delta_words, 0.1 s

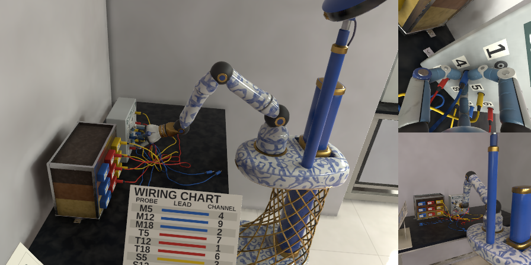R -259 884 1420, -94 33 2, -14 -48 86, 15, tips 0 -16 131, 13 7 130, -15 6 131. Base. Camera 990, 4 50 86, 100 -7 0

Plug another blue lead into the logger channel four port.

R right 1 down 1 tipaway 0 open 13t500494502i506504503m496505502 B500500500
